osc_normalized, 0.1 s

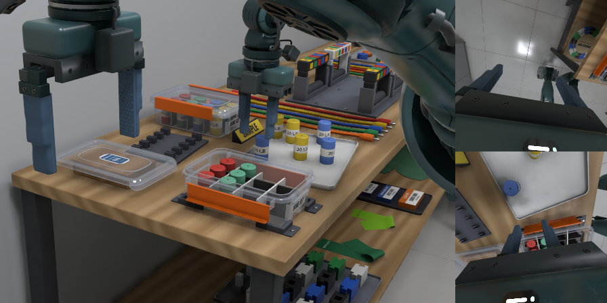R 481 -150 845, 0 1 -100, -100 0 0, 41. L 396 380 1000, 0 0 -100, 0 -100 0, 110. Base. Camera 3 802 1213, 46 -81 -36, -86 -50 4

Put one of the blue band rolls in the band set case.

[0.043, -0.127, -0.023, 0.000, 0.000, 0.000, 0.16, 0.000, 0.000, 0.000, 0.000, 0.000, 0.000, -1.00, 0.000, 0.000, 0.000]
